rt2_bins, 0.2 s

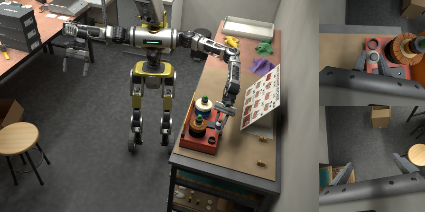R 441 -398 351, 55 -15 -82, -26 -97 0, 110. L 597 395 167, 51 -26 -82, -47 -88 -1, 31. Base. Camera 1642 97 1232, -74 -2 -67, -6 100 3

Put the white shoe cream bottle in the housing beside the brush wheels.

0 128 128 128 128 128 128 0 137 122 128 127 129 127 206 128 128 128
